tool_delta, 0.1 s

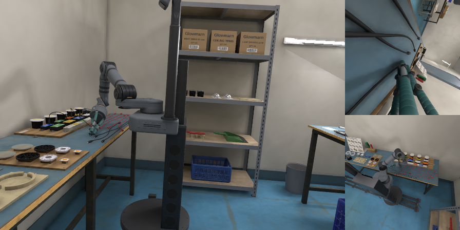R -447 346 1366, 4 50 -86, 88 -43 -20, 10. Base. Camera 1124, 1 16 99, 100 -6 0

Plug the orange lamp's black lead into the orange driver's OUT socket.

R497501496500502500491 B500500500
